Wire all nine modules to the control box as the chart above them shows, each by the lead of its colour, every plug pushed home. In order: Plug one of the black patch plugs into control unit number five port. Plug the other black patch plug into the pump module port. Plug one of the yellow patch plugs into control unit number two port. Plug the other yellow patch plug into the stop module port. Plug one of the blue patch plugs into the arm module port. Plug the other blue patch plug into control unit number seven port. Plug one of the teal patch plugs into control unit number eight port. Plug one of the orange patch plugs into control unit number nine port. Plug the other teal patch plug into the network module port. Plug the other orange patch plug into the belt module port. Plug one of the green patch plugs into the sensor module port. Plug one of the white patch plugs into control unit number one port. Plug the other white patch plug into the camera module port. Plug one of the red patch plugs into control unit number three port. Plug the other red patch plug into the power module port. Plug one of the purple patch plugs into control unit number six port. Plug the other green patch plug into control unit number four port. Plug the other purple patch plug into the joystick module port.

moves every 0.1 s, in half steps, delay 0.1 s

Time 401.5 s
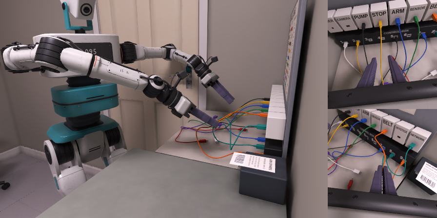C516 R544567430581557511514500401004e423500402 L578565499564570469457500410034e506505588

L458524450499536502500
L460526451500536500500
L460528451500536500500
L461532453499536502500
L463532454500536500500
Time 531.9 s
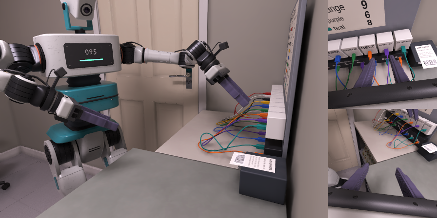C516 R454558416572554543551500414080e341482380 L570548436563570467454500411052e528514531

L447454575501500503506
L457462562
L468474545
L484486524
hold
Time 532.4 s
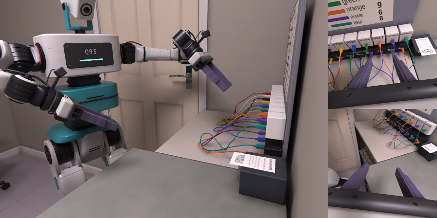C516 R454558416572554543551500414080e341482380 L559538453563571467454500411060e527509546

hold
hold
hold
hold
hold
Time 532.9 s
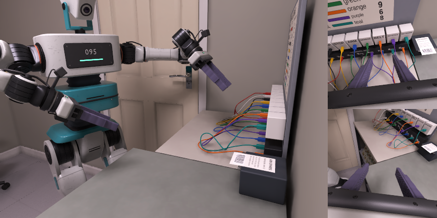C516 R454558416572554543551500414080e341482380 L559538453562571468454500411060e527509547

hold
hold
hold
hold
hold
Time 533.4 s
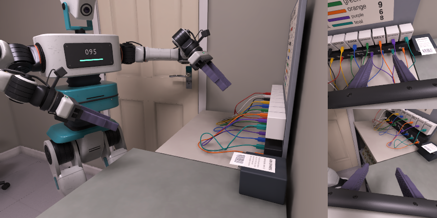C516 R454558416572554543551500414080e341482380 L559538453562571468454500411060e527509547

done
